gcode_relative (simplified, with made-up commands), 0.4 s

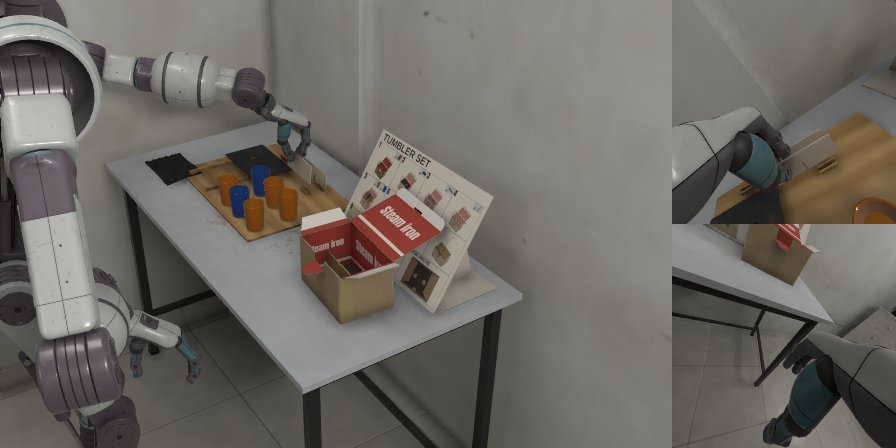R 170 -189 685, 0 1 -100, 91 -42 0, 97, tips 22 -1 153, 30 117 154, 6 117 154. L 703 396 830, 0 0 -100, -99 -12 0, 0, tips 21 -49 153, 33 -67 154, 8 -67 154. Base. Camera -42 -1665 1926, 33 79 -52, 92 -40 -1

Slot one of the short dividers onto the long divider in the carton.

T1 G91 G1 X0.0 Y0.0 Z0.0 A0.0 B0.0 C0.0 S97.7
T2 G91 G1 X-3.3 Y-49.6 Z58.1 A-0.3 B0.0 C-6.5 S0.0
